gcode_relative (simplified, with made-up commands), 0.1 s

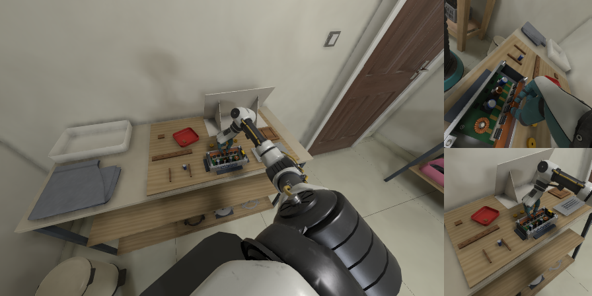R 476 -414 60, 0 0 -100, 43 90 0, 3, tips 15 34 124, 16 59 125, 7 45 63, -10 43 56, -22 41 51. Base. Head -39 45. Camera 69 -56 658, 52 -44 -73, -63 -78 2

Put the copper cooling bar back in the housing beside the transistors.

G91 G1 X0.0 Y0.0 Z0.0 A0.0 B0.0 C0.0 S6.0
M100 (thumb) -0.1 -3.0 0.2
M100 (index) -0.1 2.8 0.1
